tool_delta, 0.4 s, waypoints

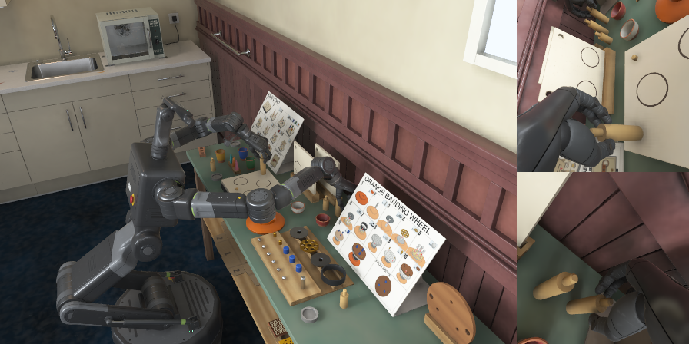R 313 1035 1454, 6 98 -20, 96 0 29, 29, tips 15 25 124, 24 69 125, 6 69 125, -10 40 66, -21 39 60. L -23 995 1796, 20 93 31, -84 0 54, 19, tips 14 -30 124, 24 -63 125, 6 -63 125, -10 -43 56, -22 -42 51. Base. Camera 1120, -2 51 86, 100 4 0

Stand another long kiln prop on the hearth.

R501500505500500499477t500506500i500493500m500494500r500500499l501500500 L501501500500499500506t500504500i500498500m500497500r500500500l501501501 B500500500
